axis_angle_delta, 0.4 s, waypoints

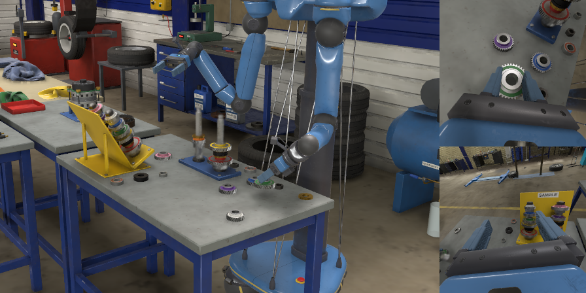R 460 -356 393, 91 28 -31, 30 -95 0, 94. L 394 218 74, 27 -69 -67, -93 -37 0, 43. Base. Camera 1770 1695 815, -59 -75 -30, -79 62 1

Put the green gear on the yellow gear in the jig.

right position: 0.0 0.0 0.0
left position: 0.1 -10.5 12.4; rotation: -0.05 -0.04 -1.00 8.3; gripper: 3.4
base: 0.0 0.0 0.0
